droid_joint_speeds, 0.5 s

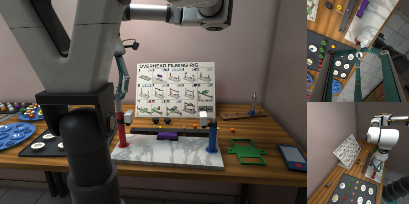R joints 78 24 -86 124 -98 96 101, 284 9 1026, -2 -1 -100, -100 3 2, 16, tips 0 -11 199, 14 8 199, -14 8 199. Torso joints 473. Base. Camera -368 -224 1253, 92 15 -35, 14 -99 -5

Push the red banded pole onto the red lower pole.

[0.03, -0.01, 0.03, 0.02, 0.03, 0.02, 0.03, 0.89, 0.000, -0.026, 0.008, 0.041, 0.020, 0.016, -0.037, 0.018, 0.015, 0.000, 0.000, 0.000, 0.000]
